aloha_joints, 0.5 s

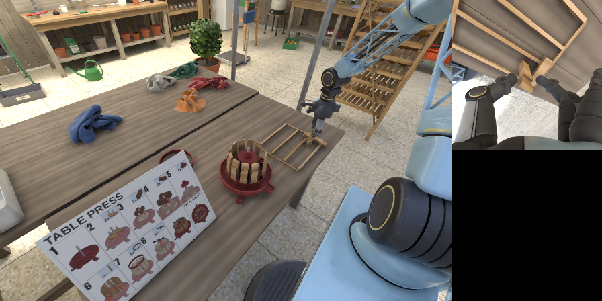R joints 77 41 25 111 -34 31 35, 405 -539 112, 3 -7 -100, 44 -89 8, 37, tips 0 -32 176, 30 124 157, 0 29 178, -30 124 157. Torso joints 553. Camera 219 372 744, 46 -55 -70, -76 -65 2
[1.338, 0.714, 0.439, 1.929, -0.596, 0.546, 0.619, 0.25, 0.000, -0.032, 0.176, 0.030, 0.124, 0.157, 0.000, 0.029, 0.178, -0.030, 0.124, 0.157, 0.553]

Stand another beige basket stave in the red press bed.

[1.574, 0.775, 0.696, 1.952, -0.762, 0.581, -0.082, 0.25, 0.000, -0.032, 0.176, 0.030, 0.124, 0.158, 0.000, 0.029, 0.178, -0.030, 0.124, 0.157, 0.554]
